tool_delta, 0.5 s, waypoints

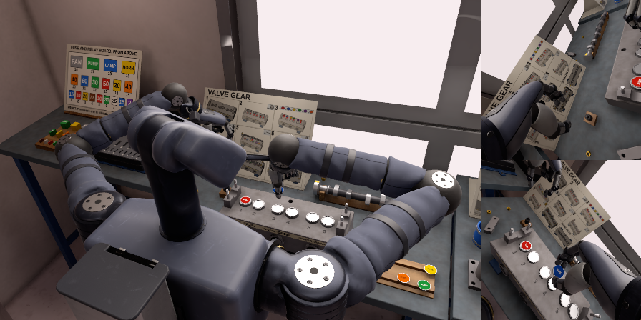R 46 683 813, 0 100 0, 4 0 100, 24, tips 15 27 124, 24 65 126, 7 66 125, -10 43 56, -22 42 52. L -125 673 1032, -1 100 0, -90 -1 -43, 40, tips 14 -19 124, 24 -75 125, 6 -74 125, -10 -40 66, -21 -39 60. Base. Camera 874, -5 58 81, 100 8 0

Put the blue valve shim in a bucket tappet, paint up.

R557533552499499499485t501508498i499496499m500497499r500500500l500500500 L500500500500500500501t500500500i500500500m500500500r500500500l500500500
